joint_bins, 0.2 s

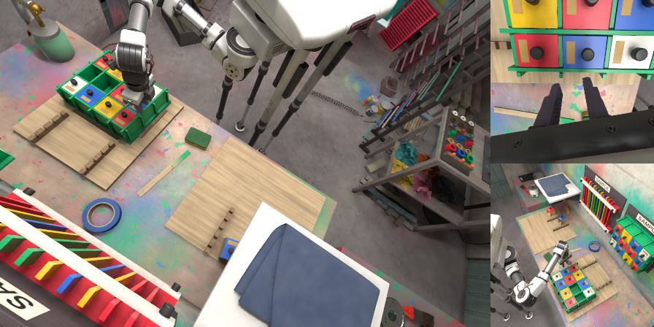R joints 68 107 -73 121 -70 97 111, 629 -31 1034, 4 -6 -100, -80 -59 0, 30. Torso joints 614. Base. Camera 748 466 1753, -38 -16 -91, -78 59 22

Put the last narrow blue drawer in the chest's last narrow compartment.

114 131 129 132 122 127 116 71 128 128 128 128
